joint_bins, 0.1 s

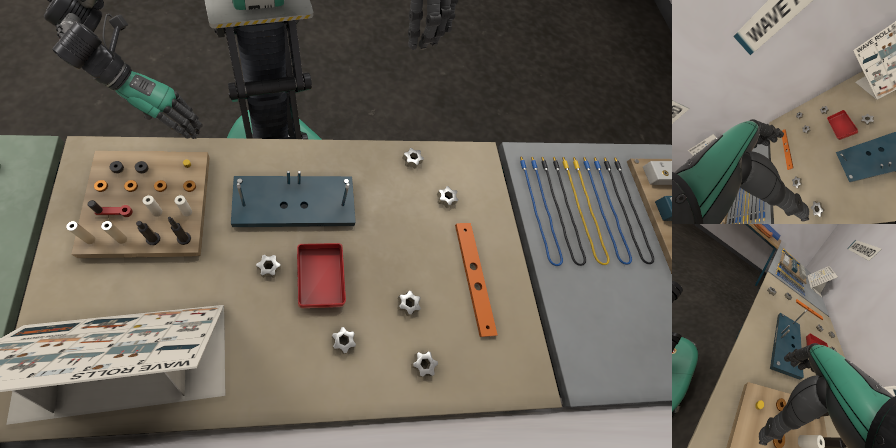R joints 3 50 14 124 85 -88 -36, 375 -263 172, 3 5 -100, 46 89 6, 96, tips 15 -12 123, 21 106 124, 4 106 125, -13 107 122, -28 104 102. L joints 101 30 -44 86 60 -115 39, 514 166 506, 0 0 -100, -100 0 0, 96, tips 15 12 123, 21 -106 124, 4 -106 125, -13 -107 122, -28 -104 102. Torso joints 320. Base. Camera 1004 -118 924, -36 19 -91, 26 96 9

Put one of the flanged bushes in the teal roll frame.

130 128 126 127 127 128 129 255 128 128 128 128 128 128 128 128 128 128 128 128 128 128 128 128 128 128 127 128 129 127 255 128 128 128 128 128 128 128 128 128 128 128 128 128 128 128 128 130 130 127
